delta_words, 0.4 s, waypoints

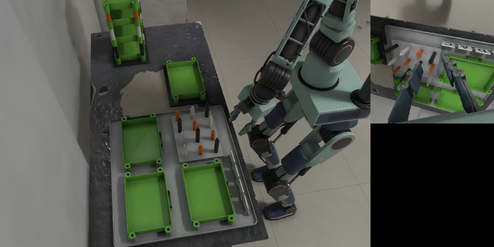R 173 909 687, -22 96 16, 51 25 -82, 47. Base. Camera 1128, -1 80 60, 100 1 0

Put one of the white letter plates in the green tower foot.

R right 3 down 40 near 48 tipnear 2 ccw 24 tipright 5 close 21
